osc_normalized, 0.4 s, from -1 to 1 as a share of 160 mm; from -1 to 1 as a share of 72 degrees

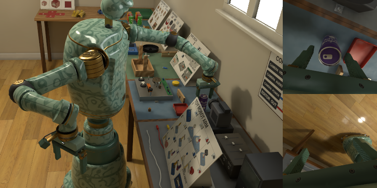R 127 -638 248, 1 1 -100, -94 35 0, 110. L 589 246 103, -1 1 -100, -88 -48 0, 76. Base. Camera 494 -1350 982, -16 85 -50, 98 21 6

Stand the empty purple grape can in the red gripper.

[0.000, 0.000, 0.000, 0.000, 0.000, 0.000, -1.00, 0.001, -0.002, -0.049, 0.000, 0.000, 0.000, -0.39, 0.000, 0.000, 0.000]
